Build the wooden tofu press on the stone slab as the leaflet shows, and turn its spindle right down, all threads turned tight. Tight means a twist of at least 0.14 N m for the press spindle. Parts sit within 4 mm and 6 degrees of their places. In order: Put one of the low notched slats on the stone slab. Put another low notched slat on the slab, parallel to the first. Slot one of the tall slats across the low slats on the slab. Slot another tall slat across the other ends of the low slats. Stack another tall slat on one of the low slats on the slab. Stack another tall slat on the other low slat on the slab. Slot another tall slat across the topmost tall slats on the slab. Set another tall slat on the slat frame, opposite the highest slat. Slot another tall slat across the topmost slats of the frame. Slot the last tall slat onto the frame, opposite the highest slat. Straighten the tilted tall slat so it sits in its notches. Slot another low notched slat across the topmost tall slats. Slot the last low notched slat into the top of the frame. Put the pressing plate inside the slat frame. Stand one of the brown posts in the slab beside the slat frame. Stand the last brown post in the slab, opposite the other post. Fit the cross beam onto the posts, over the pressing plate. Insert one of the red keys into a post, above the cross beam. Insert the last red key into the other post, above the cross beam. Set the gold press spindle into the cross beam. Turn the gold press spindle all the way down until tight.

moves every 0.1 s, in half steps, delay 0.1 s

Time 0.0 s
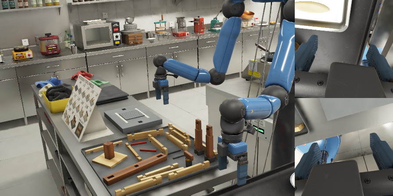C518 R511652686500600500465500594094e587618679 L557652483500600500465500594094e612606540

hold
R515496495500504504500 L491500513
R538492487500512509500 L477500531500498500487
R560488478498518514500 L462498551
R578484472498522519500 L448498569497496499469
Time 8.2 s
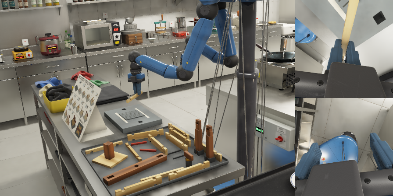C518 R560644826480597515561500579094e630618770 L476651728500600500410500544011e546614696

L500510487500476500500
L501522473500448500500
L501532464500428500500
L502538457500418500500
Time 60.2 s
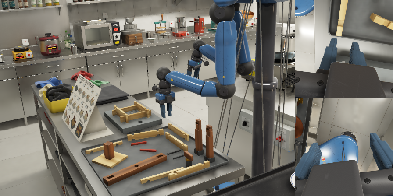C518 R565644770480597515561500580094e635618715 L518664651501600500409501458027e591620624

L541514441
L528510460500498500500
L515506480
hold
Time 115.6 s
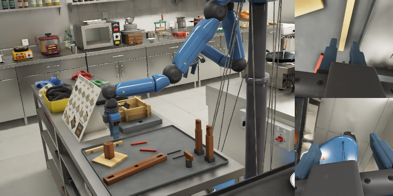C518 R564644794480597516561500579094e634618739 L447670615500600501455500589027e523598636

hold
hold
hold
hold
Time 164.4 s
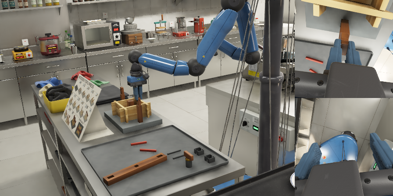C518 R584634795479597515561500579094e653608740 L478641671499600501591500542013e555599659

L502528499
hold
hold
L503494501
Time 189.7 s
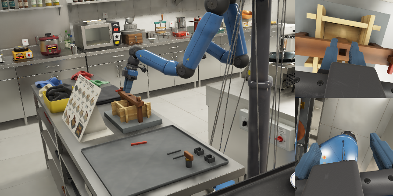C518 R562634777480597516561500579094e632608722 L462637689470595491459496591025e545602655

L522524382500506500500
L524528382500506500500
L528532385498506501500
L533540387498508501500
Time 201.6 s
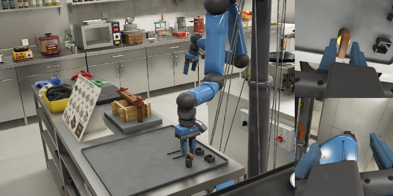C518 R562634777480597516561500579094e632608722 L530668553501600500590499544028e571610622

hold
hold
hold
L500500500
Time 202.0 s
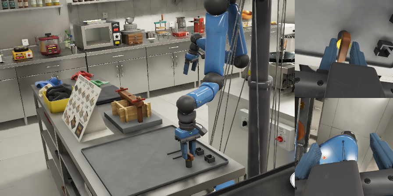C518 R562634777480597516561500579094e632608722 L530670553501600500590500544015e571610622

hold
L500498500
L500484500
L500468500
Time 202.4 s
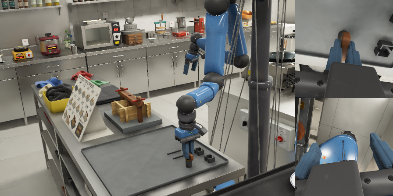C518 R562634777480597516561500579094e632608722 L530668553500600500590500544013e571610622

L500454500
L498446505501496502500
L491446518501488502500
L483450534501480502500
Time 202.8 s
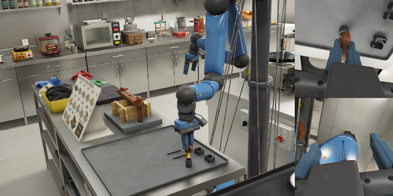C518 R562634777480597516561500579094e632608722 L529657555500600500588500548013e571610622

L472456557503466505500
L461460578503452507500
L451462594503442507500
L446464605507436510500
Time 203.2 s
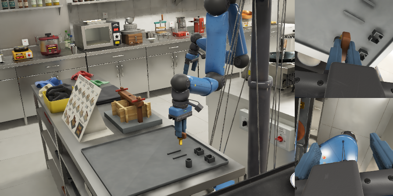C518 R562634777480597516561500579094e632608722 L521648571495600500566503575013e574611629

L442464611510434511500
L442464611511432510500
L440464612513432509500
L440466612513432509500
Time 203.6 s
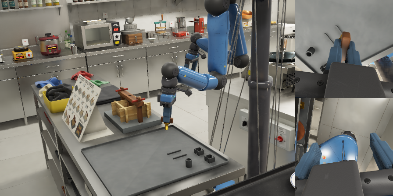C518 R562634777480597516561500579094e632608722 L508640595487599502521501598013e578611634

L440466612514432507500
L441468614516432506500
L441470614519434507500
L439472615520434506500
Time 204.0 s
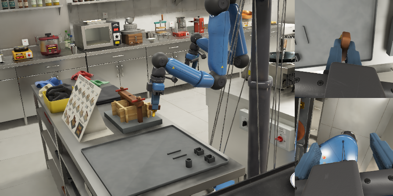C518 R562634777480597516561500579094e632608722 L495633620481598504470490595013e576611634

L439474615519432502500
L442476616520432500500
L444478617520432500500
L444482617519432498500
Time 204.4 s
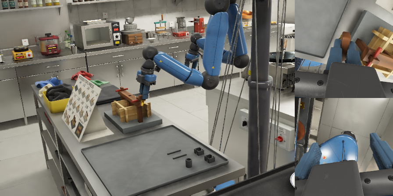C518 R562634777480597516561500579094e632608722 L483628645478597507427479565013e565610636

L445486619517430494500
L451490620518428491500
L453494621516428488500
L457496620513428485500
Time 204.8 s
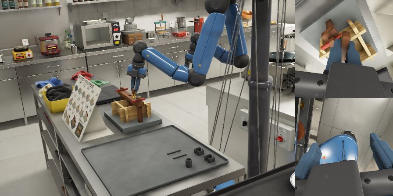C518 R562634777480597516561500579094e632608722 L472626671481598507403480515013e550606644

L465500614508430483500
L472504606505434482500
L480510585500446482500
L487516561499460483500
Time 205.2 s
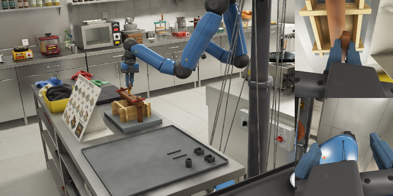C518 R562635777480597516561500579094e632608722 L466627694493600503406494468013e536597657

L493522537497474488500
L499522516496488491500
L503512505497496495500
L501502502
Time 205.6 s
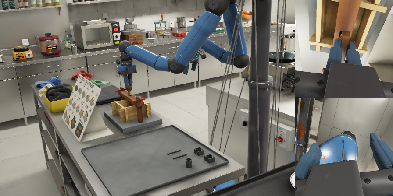C518 R562635777480597516561500579094e632608722 L465632699500600500410500456013e532594661

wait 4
L500496500
hold
hold
hold
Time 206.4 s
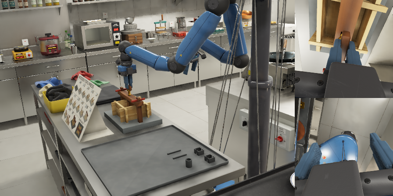C518 R562634777480597516561500579094e632608722 L465632699500600500410500456013e532594661

L500498500
L500500500
L500502500
L502502499500502500500
L502502499500512500500
L500502500500530500500
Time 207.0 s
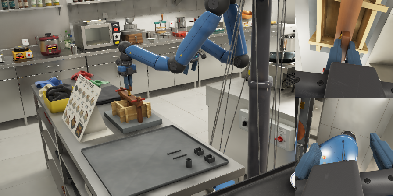C518 R562634777480597516561500579094e632608722 L465632699500600500409500458013e532594661

L500502500500564500500
L500502500500598500500
L500502500500614500500
L500502500500616500500
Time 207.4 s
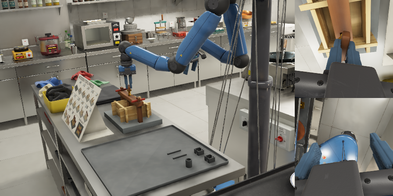C518 R562634777480597516561500579094e632608722 L465632699500600500401500514013e532594661

L502502499499616498500
L502502499499616498500
L502502499500618500500
L502502499500618500500
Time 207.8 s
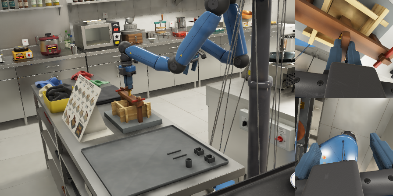C518 R562634777480597516561500579094e632608722 L465632699500600500448500585013e532594661

L499502498499616498500
L499502498499616498500
L501500497500616500500
L501500497500616500500
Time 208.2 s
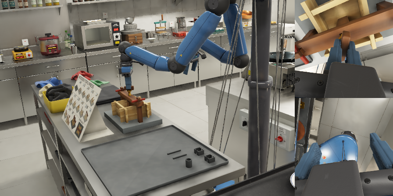C518 R562634777480597516561500579094e632608722 L465632699501600500534500594013e532594661

L499500498498616501500
L498500501498616501500
L500500500500618500500
L499500498500616500500
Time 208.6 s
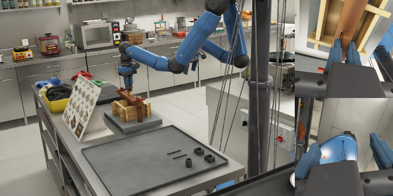C518 R562634777480597516561500579094e632608722 L465633699500600500594500533013e532594661

L499500498500616500500
L498500501500616500500
L498500501498616501500
L500500500498618501500
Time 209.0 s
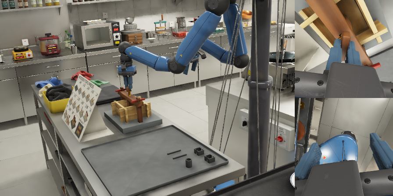C518 R562634777480597516561500579094e632608722 L465633699500600500585500447013e532594661

L500500500500616500500
L500500500500616500500
L500500500500616500500
L500500500500608500500
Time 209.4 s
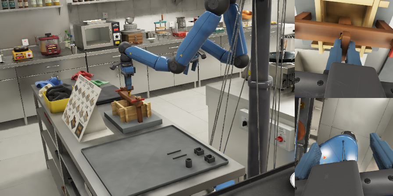C518 R562634777480597516561500579094e632608722 L465633699500600500513500401013e532594661

L500500500500568500500
hold
L500498500500504500500
hold
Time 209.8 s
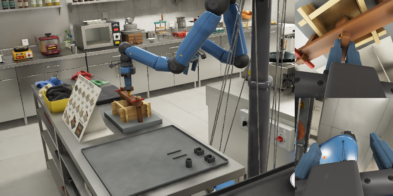C518 R562634777480597516561500579094e632608722 L465633699500600500472500404013e532594661

hold
L500500500500500500540
L501500502500500500540
L501500502500500500540
L500500500500500500540
L500500500500500500540
